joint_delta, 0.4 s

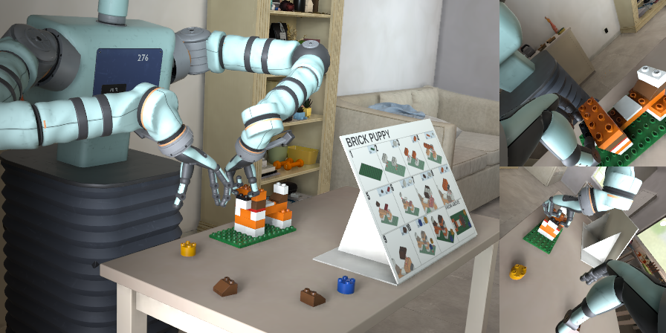R joints 55 59 -49 122 91 -71 23, 437 -107 144, 0 -1 -100, 43 90 0, 72, tips 13 -4 105, 17 79 107, 3 83 105. L joints 92 44 -95 107 143 -97 -76, 355 121 93, 12 13 -98, 99 -5 12, 19, tips 13 -17 91, 14 -59 92, 5 -37 53. Torso joints 219. Base. Camera 1217 -941 467, -61 76 -22, 77 63 5

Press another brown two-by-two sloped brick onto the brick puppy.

R481439479497258370954499t500501500i500503498m500499500 L527538516515547517541509t499505500i499492500m500501508 B500500500
